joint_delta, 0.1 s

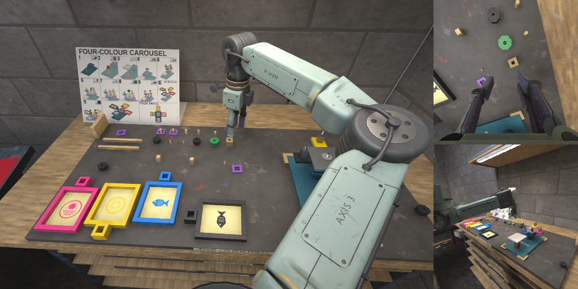R joints 46 105 -86 86 -75 95 -26, 784 -17 125, -1 -1 -100, 92 -40 0, 47. Torso joints 618. Base. Camera 239 6 553, 73 5 -68, 7 -100 0

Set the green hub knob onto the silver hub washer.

R430481474469479477517501
